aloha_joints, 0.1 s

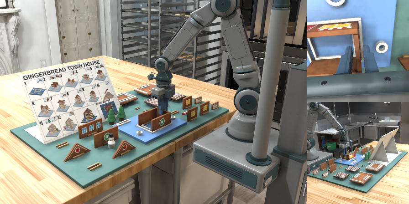R joints -22 14 0 129 0 37 21, 402 142 984, 0 0 -100, 2 -100 0, 18. Torso joints 555. Base. Camera -483 1089 1547, 66 -66 -37, -71 -71 0
[-0.390, 0.247, 0.003, 2.249, 0.002, 0.646, 0.374, 0.17, 0.555, 0.000, 0.000, 0.000]

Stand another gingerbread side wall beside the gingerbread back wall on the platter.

[-0.381, 0.183, 0.008, 2.223, -0.002, 0.739, 0.343, 0.17, 0.555, 0.000, 0.000, 0.000]
